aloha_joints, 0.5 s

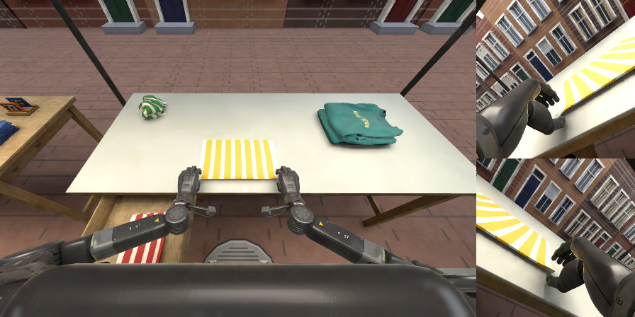R joints 2 43 -53 116 -49 -55 89, 398 -176 831, 58 0 -81, 81 1 58, 32, tips 15 23 124, 21 71 125, 4 71 125, -12 71 122, -28 72 109. L joints 14 47 -68 116 -48 -63 97, 399 173 831, 59 -1 -81, -81 0 -59, 33, tips 15 -23 124, 21 -71 125, 4 -70 125, -12 -71 122, -28 -73 109. Torso joints 363. Base. Head 0 54. Camera 64 0 1445, 59 0 -81, 0 -100 0
[0.237, 0.821, -1.190, 2.017, -0.836, -1.096, 1.688, 0.34, 0.015, -0.023, 0.124, 0.021, -0.071, 0.125, 0.004, -0.070, 0.125, -0.012, -0.071, 0.122, -0.028, -0.073, 0.109, 0.029, 0.748, -0.922, 2.021, -0.860, -0.959, 1.551, 0.34, 0.015, 0.023, 0.124, 0.021, 0.071, 0.125, 0.004, 0.071, 0.125, -0.012, 0.071, 0.122, -0.028, 0.072, 0.109, 0.363, 0.000, 0.000, 0.000, 0.001, 0.942]

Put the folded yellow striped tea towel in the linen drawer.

[0.338, 0.962, -1.171, 2.210, -0.505, -1.027, 1.482, 0.34, 0.015, -0.023, 0.124, 0.021, -0.071, 0.125, 0.004, -0.070, 0.125, -0.012, -0.071, 0.122, -0.028, -0.073, 0.109, 0.133, 0.907, -0.937, 2.219, -0.496, -0.962, 1.349, 0.35, 0.015, 0.023, 0.125, 0.021, 0.071, 0.125, 0.004, 0.071, 0.126, -0.012, 0.070, 0.122, -0.028, 0.073, 0.109, 0.363, 0.000, 0.000, 0.000, -0.001, 0.941]
